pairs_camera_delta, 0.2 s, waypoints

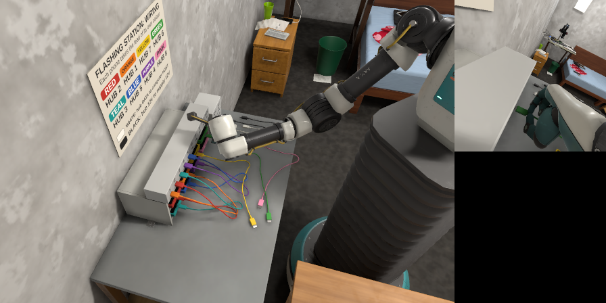R -44 -49 1206, -23 54 81, 28 -76 59, 0, tips 17 38 106, 19 52 109, 6 45 63, -10 43 56, -22 42 51. Base. Camera 1768, 0 -65 -76

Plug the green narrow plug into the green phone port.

position x=-7 y=-3 z=+0 rotation rx=+0.0 ry=-0.2 rz=+0.1 grip=+1 thumb thumb_x=+2 thumb_y=+15 thumb_z=-9 index index_x=+3 index_y=-15 index_z=-11 middle middle_x=+0 middle_y=+0 middle_z=+0 ring ring_x=+0 ring_y=+0 ring_z=+1 little little_x=+1 little_y=+0 little_z=+0 | base forward=+0 left=+0 turn_left=+0.0
